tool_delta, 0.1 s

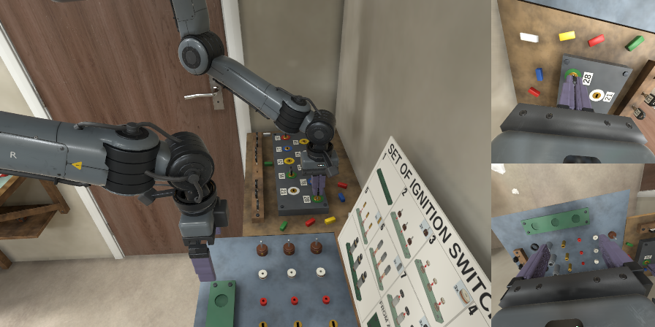R -113 467 369, 0 100 0, 2 0 100, 94. L 148 615 679, 0 100 0, -100 0 2, 6. Base. Camera 652, -6 59 80, 99 10 0

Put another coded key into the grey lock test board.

R500500500 L501500509500500500494 B500500500
